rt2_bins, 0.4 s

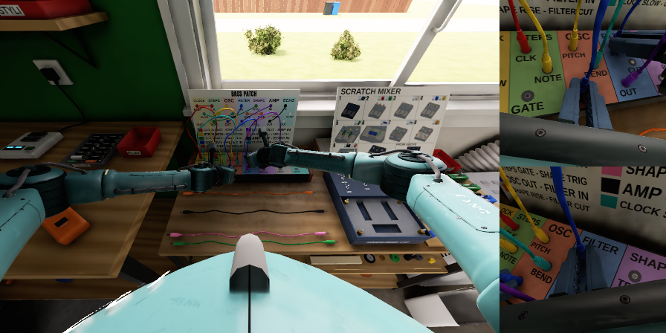R 640 4 73, 65 46 -60, 58 -82 0, 9. L 571 79 72, 76 -27 -60, -33 -94 0, 9. Base. Head 0 46. Camera 110 0 559, 69 0 -72, 0 -100 0

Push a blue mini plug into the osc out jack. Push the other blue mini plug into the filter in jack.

0 128 128 128 128 128 128 199 128 128 128 127 128 128 199 128 128 128 128 128
